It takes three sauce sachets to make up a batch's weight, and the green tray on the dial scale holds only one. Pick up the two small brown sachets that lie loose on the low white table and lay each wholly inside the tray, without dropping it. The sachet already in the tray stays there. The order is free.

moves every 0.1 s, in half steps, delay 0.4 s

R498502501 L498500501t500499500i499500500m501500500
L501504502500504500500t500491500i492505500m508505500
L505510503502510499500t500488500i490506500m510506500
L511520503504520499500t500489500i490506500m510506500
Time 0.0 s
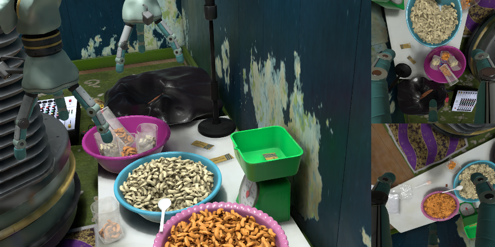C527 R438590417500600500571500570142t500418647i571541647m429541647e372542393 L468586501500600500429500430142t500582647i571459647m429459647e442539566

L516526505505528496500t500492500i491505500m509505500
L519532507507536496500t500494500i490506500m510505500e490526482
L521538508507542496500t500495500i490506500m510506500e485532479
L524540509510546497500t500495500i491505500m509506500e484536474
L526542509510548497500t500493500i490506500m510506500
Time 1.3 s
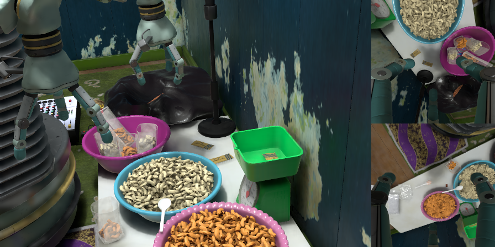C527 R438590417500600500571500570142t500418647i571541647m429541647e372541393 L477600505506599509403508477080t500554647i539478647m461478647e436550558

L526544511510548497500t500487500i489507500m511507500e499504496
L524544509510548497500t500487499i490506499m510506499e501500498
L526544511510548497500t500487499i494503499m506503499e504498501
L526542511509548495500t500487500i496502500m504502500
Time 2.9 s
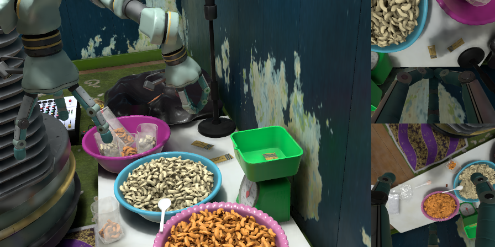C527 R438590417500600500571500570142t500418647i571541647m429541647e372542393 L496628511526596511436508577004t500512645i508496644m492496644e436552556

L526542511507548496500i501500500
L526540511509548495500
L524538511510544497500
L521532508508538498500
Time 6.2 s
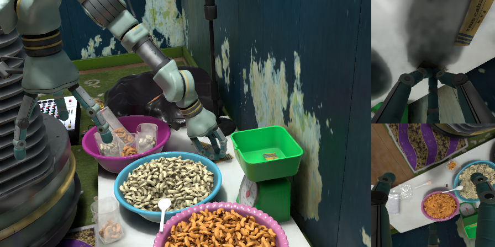C527 R438590417500600500571500570142t500418647i571541647m429541647e372542393 L508666516540592501501499600000t500507647i506496647m493496647e441560531

hold
Li490506494
hold
hold
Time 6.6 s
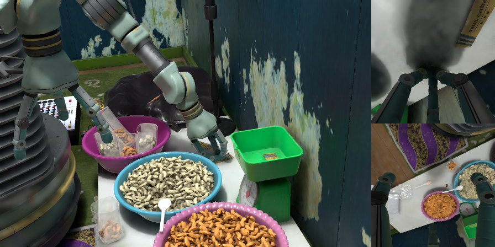C527 R438590417500600500571500570142t500418647i571541647m429541647e372541393 L508668516540592501501499600000t500506647i505497646m493496647e442561528

L500502500
hold
L498502499
L496502499501504502500
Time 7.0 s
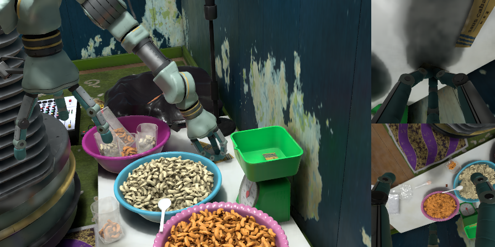C527 R438590417500600500571500570142t500418647i571541647m429541647e372542393 L508667516540592501501499600000t500507647i505496647m494496647e441560529

L494504500502506506500
L492504500503510510500
L489504499504512513500
L487504498505514515500
L485502498505516517500
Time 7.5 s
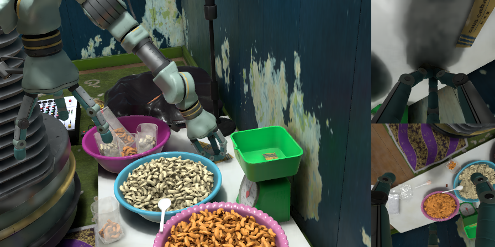C527 R438590417500600500571500570142t500418647i571541647m429541647e372542393 L508668516540592501501499600000t500507647i505496647m494496647e441560529

L481502500506520519500
L479504500506522519500
L479504498505522517500
L479504498505522517500
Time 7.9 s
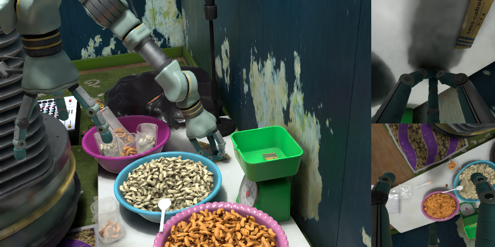C527 R438590417500600500571500570142t500418647i571541647m429541647e372542393 L506668516533594500509497600000t500507647i505496646m493496647e443559528

L476502497505524517500
L476504497505524517500
L476504497505524515500
L476504497503524516500
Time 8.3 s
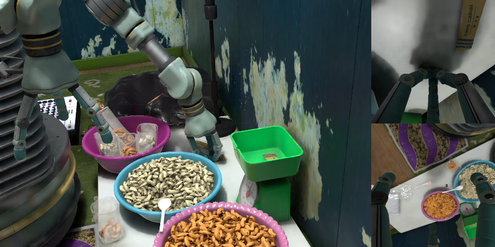C527 R438590417500600500571500570142t500418647i571541647m429541647e372542393 L503668516525597500519495598000t500507647i505496646m493496647e444558528

L474504497503524516500
L475504499502526514500
L474504497502526514500
L475504499502526512500
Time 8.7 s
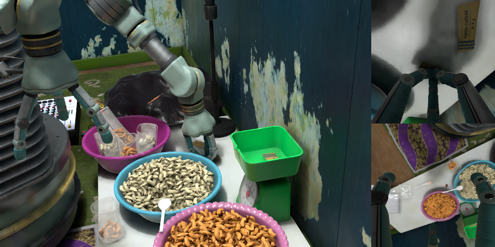C527 R438590417500600500571500570142t500418647i571541647m429541647e372542393 L499668515515599500534495594000t500507647i505496646m493497647e445558527

L474504497502524512500
L477504499501522510500
L479504498500520508500
L483504499500516506500
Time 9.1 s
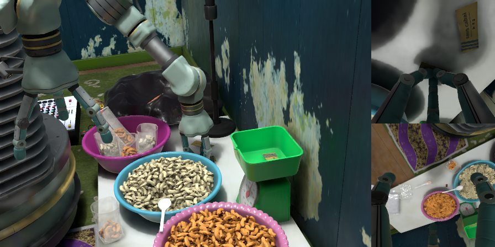C527 R438590417500600500571500570142t500418647i571541647m429541647e372542393 L495668515507600500547497588000t500507647i505496646m493497647e446558527

L485504498499512504500
hold
L494504500501504502500
hold
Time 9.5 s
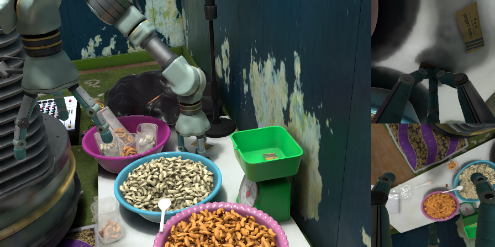C527 R438590417500600500571500570142t500418647i571541647m429541647e372542393 L492668515502600500557499582000t500507647i505496646m493497647e446558528

hold
L500486500
L498472499500496500500m511506494
L499462498500488500500t500499498i497502497m504502497
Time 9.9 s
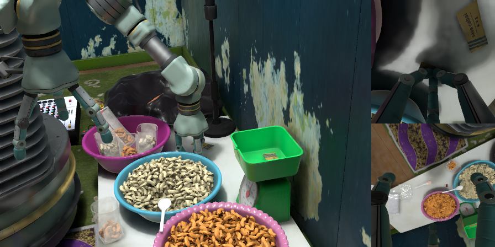C527 R438590417500600500571500570142t500418647i571541647m429541647e372542393 L490668514500600500561500579000t500506647i505496647m494496647e445558528

L501462498500478500500t500514500i511494500m490494500
L503464495500470500500t500520500i521489500m480489500
L505464494500464500500t500522500i520488500m480488500
L504466493500462500500
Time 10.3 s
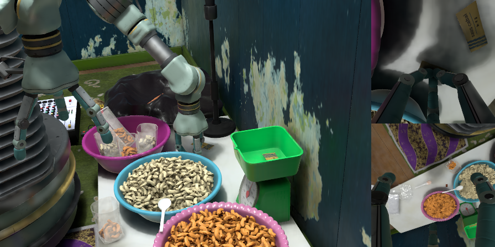C527 R438590417500600500571500570142t500418647i571541647m429541647e372542393 L490665514500600500561500579000t500507647i505496647m493496647e445556534

L504466493500462500500i507496500
L504470493500466500500
L505474494500470500500
L503480497500476500500
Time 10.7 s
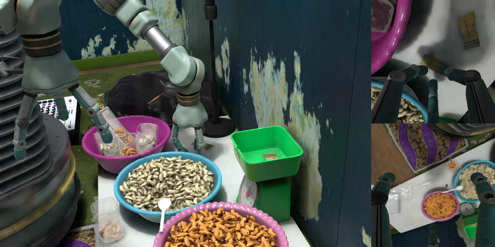C527 R438590417500600500571500570142t500418647i571541647m429541647e372542393 L491659514500600500547500588038t500527647i523487646m477487646e446553540

L501486498500482500500
L499492498
hold
hold
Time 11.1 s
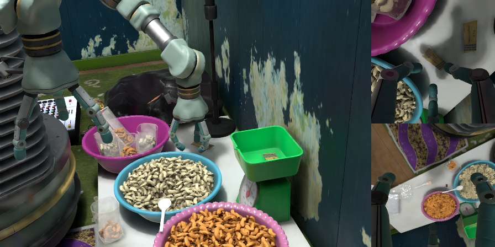C527 R438590417500600500571500570142t500418647i571541647m429541647e372542393 L491655513500600500531500595047t500531646i527484646m473484646e447551543

hold
L501504502500496500500
L501510504500490500500
L503524503500484500500
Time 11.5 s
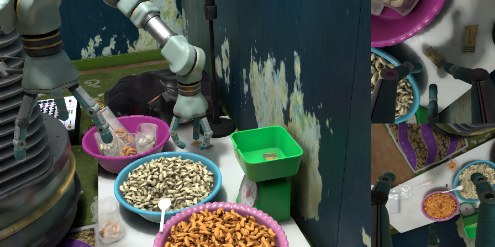C527 R438590417500600500571500570142t500418647i571541647m429541647e372542393 L491653512500600500523500597047t500531646i527484646m473484646e447551544

L503538503499484498500
L503552503499488498500
L501560502499492498500
L500560500
L500552500
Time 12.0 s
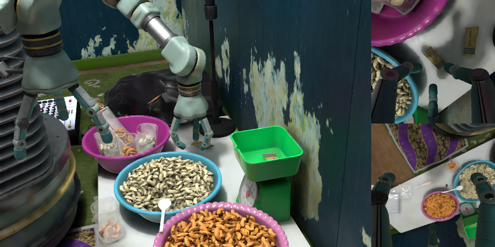C527 R438590417500600500571500570142t500418647i571541647m429541647e372542393 L492655513499600500518500598047t500531646i527484646m473484646e447552541

L500540500500500500500
L500530500
hold
hold
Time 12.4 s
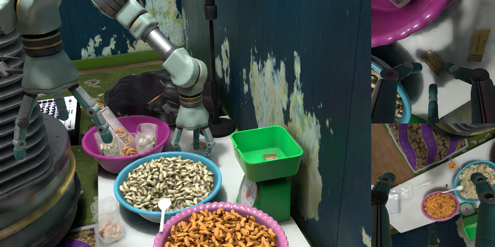C527 R438590417500600500571500570142t500418647i571541647m429541647e372542393 L492664513500600500513500599047t500531646i527484646m473484646e446557530

L500504500
Lm500500501
hold
hold
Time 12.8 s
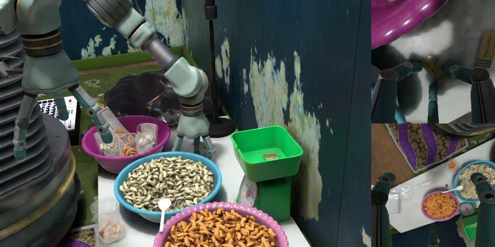C527 R438590417500600500571500570142t500418647i571541647m429541647e372541393 L492668513499600500513500599047t500531646i527484646m473484646e446558523

Lt500501501i500500501
hold
L498502501m498499501
hold
Lt500495500i495502500m504502500
Lt500494500
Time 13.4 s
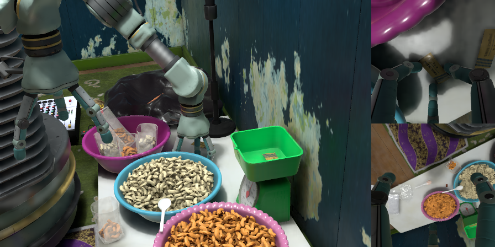C527 R438590417500600500571500570142t500418647i571541647m429541647e372541393 L492668513500600500513500599046t500531647i528484646m474485646e446558522

Li495503500m505503500
Lt500494500i495503500m504503500
L498502501t500494500i495503500m504503500
Lt500494500i495503500m505503500
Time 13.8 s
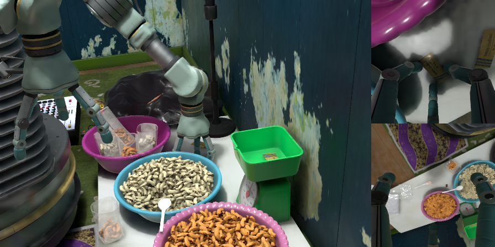C527 R438590417500600500571500570142t500418647i571541647m429541647e372542393 L492668513500600500513500599043t500529647i526485647m474485647e446558523

Lt500494500i495503500m505502500
Lt500500499i495503500m505502500
Li495503500m505503500
L500504500i494503500m505503500
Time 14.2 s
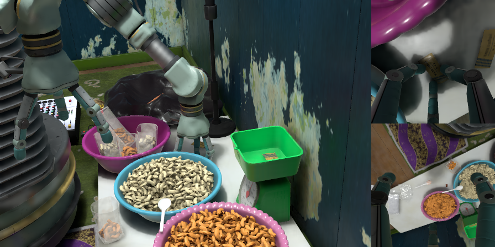C527 R438590417500600500571500570142t500418647i571541647m429541647e372541393 L492668513500600500513500599031t500523647i520488647m479488647e446558523

Lt500501500i494503499m505503500
Li494503499m505503499
Li494503499m505503499
Li495503500m505503500
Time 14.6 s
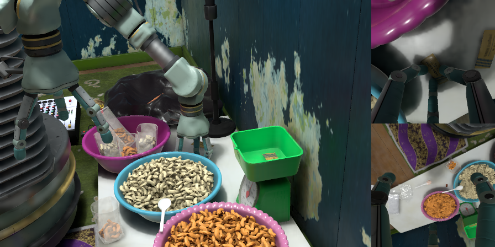C527 R438590417500600500571500570142t500418647i571541647m429541647e372541393 L492668513499600500513500599022t500522646i516491647m486492647e446558523

Li496503500
Li496503500m504502500
Li495503500m504503500
L499502502i495503500m505503500
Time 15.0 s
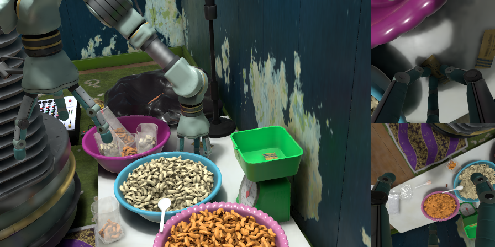C527 R438590417500600500571500570142t500418647i571541647m429541647e372541393 L492668513499600500513500599014t500523646i510494647m491495646e446558523

Li495503500m505503500
Li494503499m506503499
Lt500497499i495503497m505502497
Lt500493498i490505494m509505494
